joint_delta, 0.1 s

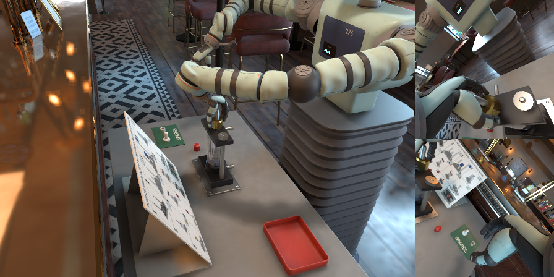R joints 52 83 -56 124 75 -67 72, 449 -279 263, 0 0 -100, 99 17 0, 38, tips 13 14 105, 20 65 105, 6 65 106. L joints 79 13 -62 42 151 -122 -64, 481 -1 224, 0 -1 -100, 86 51 -1, 45, tips 12 -11 105, 20 -68 106, 6 -68 106. Torso joints 352. Base. Camera 783 818 750, -26 -78 -56, -95 31 1

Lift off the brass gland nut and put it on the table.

R502498500501500497503501t500499500i500501500 L525453494419535401449501t500500500i500499500m500499500 B500500500
